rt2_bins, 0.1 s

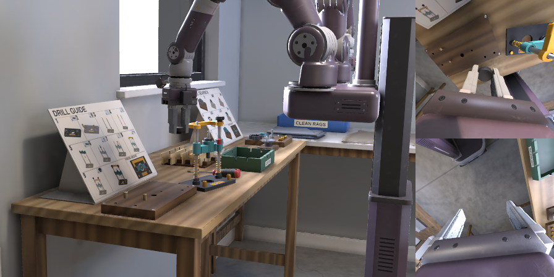R 51 -462 306, 0 0 -100, 96 -27 0, 94. L 455 117 204, 1 1 -100, -57 -82 -2, 30. Base. Camera -156 1529 407, 34 -93 -15, -94 -35 2

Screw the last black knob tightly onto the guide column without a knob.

0 128 128 128 128 128 128 0 125 111 138 129 129 116 255 128 128 128
